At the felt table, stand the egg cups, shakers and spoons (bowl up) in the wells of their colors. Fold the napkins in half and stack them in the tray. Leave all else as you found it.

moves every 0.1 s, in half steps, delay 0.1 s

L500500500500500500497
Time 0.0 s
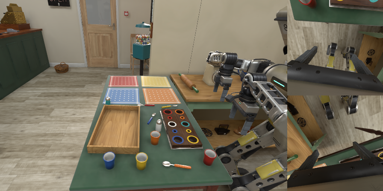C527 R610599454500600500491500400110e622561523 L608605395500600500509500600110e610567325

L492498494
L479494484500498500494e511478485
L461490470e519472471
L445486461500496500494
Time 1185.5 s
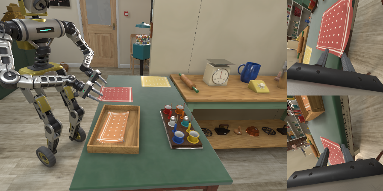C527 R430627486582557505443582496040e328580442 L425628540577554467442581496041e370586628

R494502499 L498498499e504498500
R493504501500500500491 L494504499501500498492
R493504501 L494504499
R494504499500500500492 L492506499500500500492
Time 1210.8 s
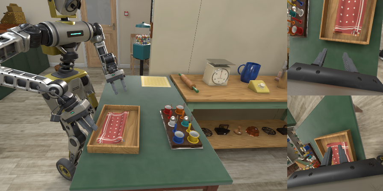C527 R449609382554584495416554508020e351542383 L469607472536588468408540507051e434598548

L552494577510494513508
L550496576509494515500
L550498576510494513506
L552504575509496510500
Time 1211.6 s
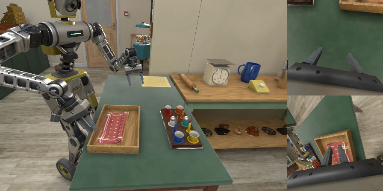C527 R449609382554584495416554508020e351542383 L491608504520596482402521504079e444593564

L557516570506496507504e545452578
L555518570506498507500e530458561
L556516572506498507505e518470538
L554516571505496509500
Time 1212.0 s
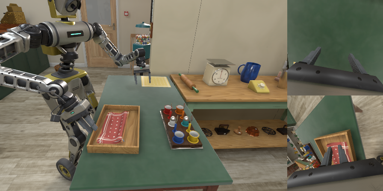C527 R449609382554584495416554508020e351542383 L503611520514598486401515503088e452585579

L554518571505496509505
L557516570506496507500
L556516572506496507504
L554516571506498507500
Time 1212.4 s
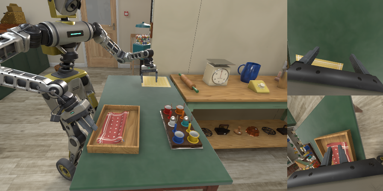C527 R449609382554584495416554508020e351542383 L515615535508599490400508500098e455580583

L555518570506498507505
L555522570506496507500
L550528565506496507500
L536540548505498504500
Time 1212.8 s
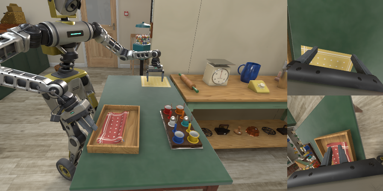C527 R449609382554584495416554508020e351542383 L527619551503600494400502498107e460574584

L521548527
L509546508502500501500
L502536501
L500520500
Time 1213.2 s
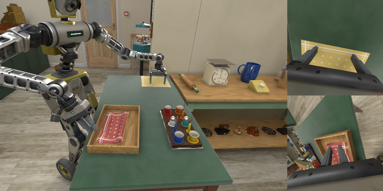C527 R449609382554584495416554508020e351542383 L532628558500600496400500498107e463573581

hold
hold
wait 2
L500502500
L500508500
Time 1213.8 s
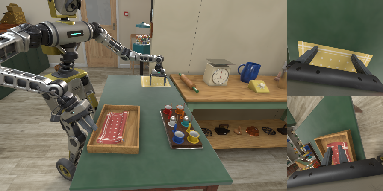C527 R449609382554584495416554508020e351542383 L532631558500600496400500498107e463573580

hold
L500506500
hold
hold
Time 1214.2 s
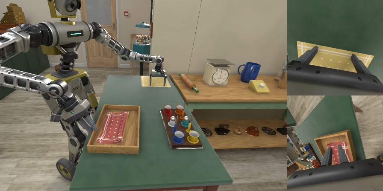C527 R449609382554584495416554508020e351542383 L532632558500600496400500497107e463574580

L499500497
L499502497
hold
hold
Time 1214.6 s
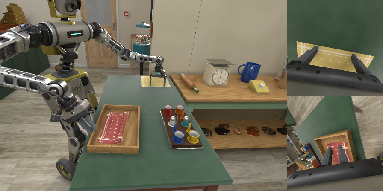C527 R449609382554584495416554508020e351542383 L532632557500600496400500498107e463574580

L500502500
hold
L500502500
hold
hold
hold
L500504500
hold
hold
R502500501
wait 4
L500502496
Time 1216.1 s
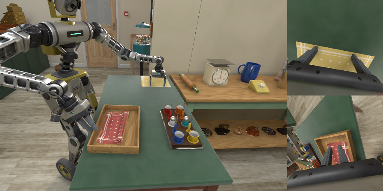C527 R449609382554584495416554508020e351542383 L532633557500600497400500497107e463574580

L500504489
L498504484
L497504481
L497504477
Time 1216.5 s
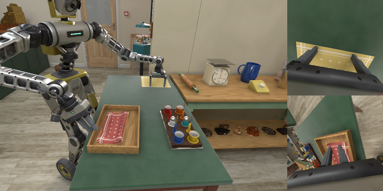C527 R449609382554584495416554508020e351542383 L532633555500600497400500498107e463574579

L497504472
L498504471
L498504469498498499500
L498504469
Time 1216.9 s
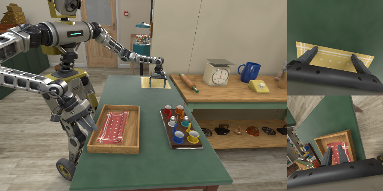C527 R449609382554584495416554508020e351542383 L531633550500600497400500497107e463575577

L498504471
L498504475
L500504480
L500504485
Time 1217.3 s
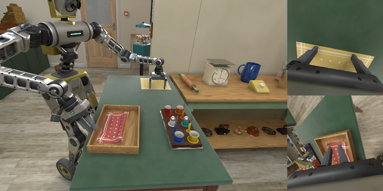C527 R449609382554584495416554508020e351542383 L531633544500600496400500497107e464576574

L500504491
L500504496
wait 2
L499504497
L499504493
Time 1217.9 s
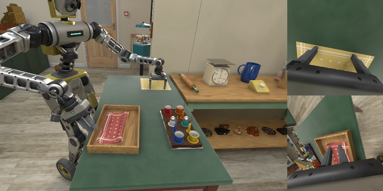C527 R449609382554584495416554508020e351542383 L531633543500600496400500497107e464576573

L500504489
L500504485
L498504480
L497504472500498500500
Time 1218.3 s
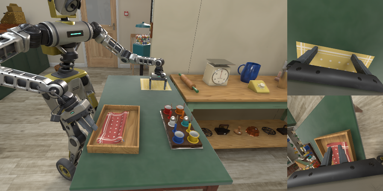C527 R449609382554584495416554508020e351542383 L531633541500600496400500497107e464576571

L498502469
L498502464
L498502464
L496504463
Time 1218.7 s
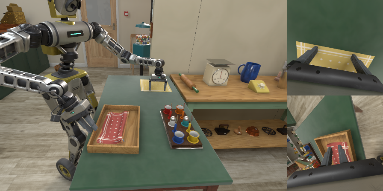C527 R449609382554584495416554508020e351542383 L530633534500600496400500496107e465576568

L496504463
L496504463500498500500
L497504462
L497504462
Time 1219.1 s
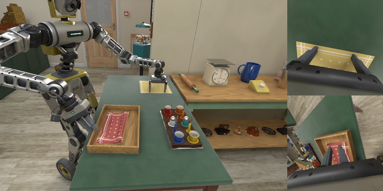C527 R449609382554584495416554508020e351542383 L530633527500600496400500495107e466576563

L497504462
L498504464
L498504464
L496504463500498500500
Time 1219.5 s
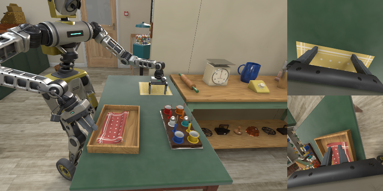C527 R449609382554584495416554508020e351542383 L529633519500600496400500495107e467576557

L497504462
L497504462
L496504463
L496504463
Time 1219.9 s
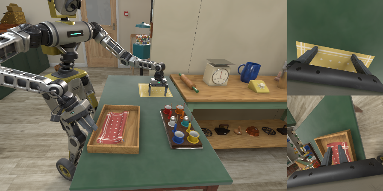C527 R449609382554584495416554508020e351542383 L529633511500600497400500494107e468575552

L499504462498498499500
L497504462
L496504463
L498504464
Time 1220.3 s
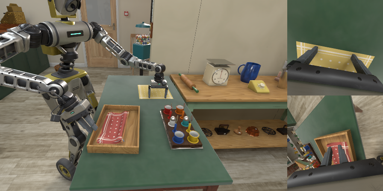C527 R449609382554584495416554508020e351542383 L528633503500600496400500494107e468574546

L498504464
L497504462500498500500
L498504464
L499504467
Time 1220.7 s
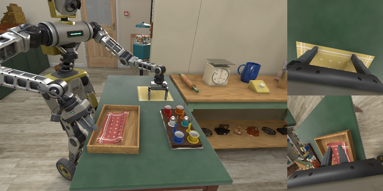C527 R449609382554584495416554508020e351542383 L527633496500600496400500493107e469571539

L499504473
L498504480
L498504484
hold
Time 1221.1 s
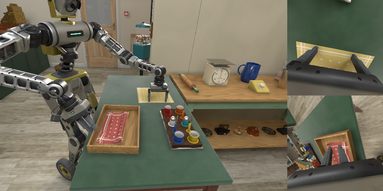C527 R449609382554584495416554508020e351542383 L527633490500600497400500493107e469569534

hold
hold
L500486500
L497472501500502500500
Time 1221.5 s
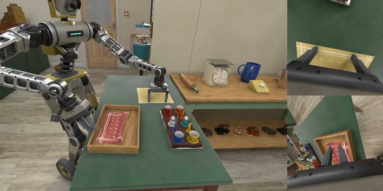C527 R449609382554584495416554508020e351542383 L527633489500600497400500493107e469568533

L492464508500512500500
L485470515500522500500
L479484519500532500500
L478494521500536500500
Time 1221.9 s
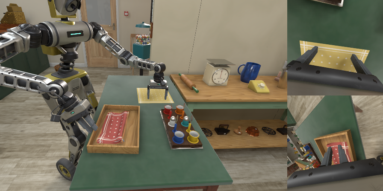C527 R449609382554584495416554508020e351542383 L525626490500600496400500501107e469571538

L478498521500536500500
L478500521500536500500
L476500520499536502500
L476500520500536500500
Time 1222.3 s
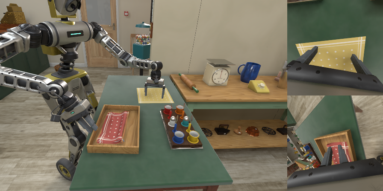C527 R449609382554584495416554508020e351542383 L520625495500600497404501528107e467575545

L476500520500538500500
L478500521500536500500
L478498521500536500500
L478500521500536500500
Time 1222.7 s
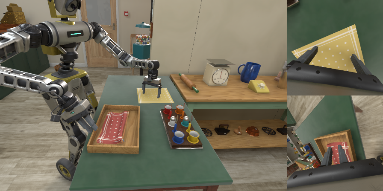C527 R449609382554584495416554508020e351542383 L515625499499600497415501553107e466577553

L478500521501536503500
L478500521501536503500
L478500521500536500500
L477500523500536500500
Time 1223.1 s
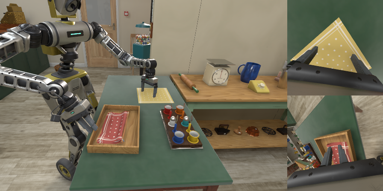C527 R449609382554584495416554508020e351542383 L510625504497600497433500574107e465578559

L476500520500538500500
L476498520500538500500
L478498521500536500500
L478500521500536500500
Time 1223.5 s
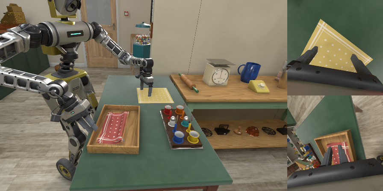C527 R449609382554584495416554508020e351542383 L505625508497600498456501590107e463579566

L478500521500536500500
L478502521500534500500
L482512516500528500500
L488524512499520502500
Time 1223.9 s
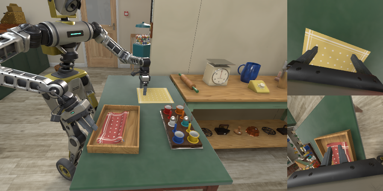C527 R449609382554584495416554508020e351542383 L500625513497600499481501598107e462578573

L493530506501510503500
L497528501500504500500
L498516499
L500506500
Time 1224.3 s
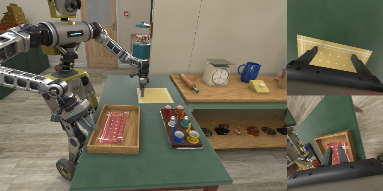C527 R449609382554584495416554508020e351542383 L499630514497600499491501600107e461579575

hold
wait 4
L503500499
hold
hold
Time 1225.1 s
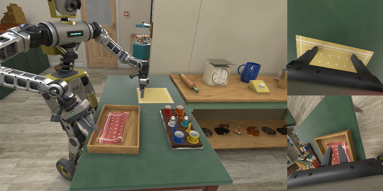C527 R449609382554584495416554508020e351542383 L499631514497600499491501600107e461579575

hold
L500502500502500501500
L500506500
L500508500
L500508500
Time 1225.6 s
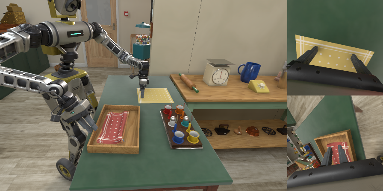C527 R449609382554584495416554508020e351542383 L499632514496600500491500600107e461579574

hold
hold
hold
L499502502
L499504502
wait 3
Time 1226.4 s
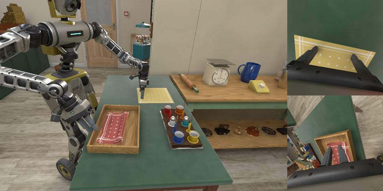C527 R449609382554584495416554508020e351542383 L499633514497600500491500600107e461579574

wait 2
L497506501
L494504499
L486504496
L480504496
L474506495
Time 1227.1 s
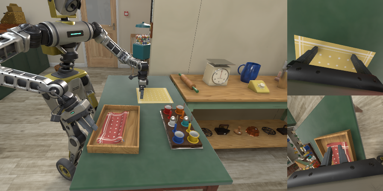C527 R449609382554584495416554508020e351542383 L497633514497600500491500600107e460579574

L470506494
L465506491
L463506490
L461504490
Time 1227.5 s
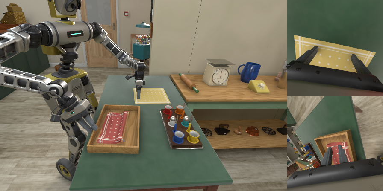C527 R449609382554584495416554508020e351542383 L491633512497600500491500600107e459581575

L461504490
L461506490
L461504490
L461504490
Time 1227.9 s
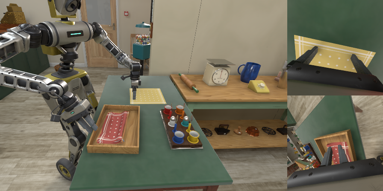C527 R449609382554584495416554508020e351542383 L484633510497600500491500600107e456582576

L463506490
L460506491
L460504491
L461504490
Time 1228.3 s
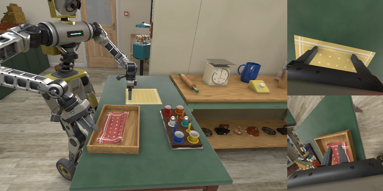C527 R449609382554584495416554508020e351542383 L476633508497600500491500600107e454584576

L461504490
L461506490
L461504490
L461504490
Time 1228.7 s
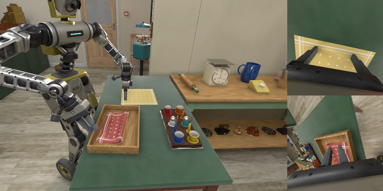C527 R449609382554584495416554508020e351542383 L469633506497600500491500600107e452586575

L461504490
L461504490
L463504490
L462504492
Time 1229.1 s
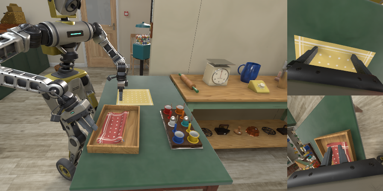C527 R449609382554584495416554508020e351542383 L461633504497600500491500600107e450588574

L460504491
L461504490
L461504490
L465504491
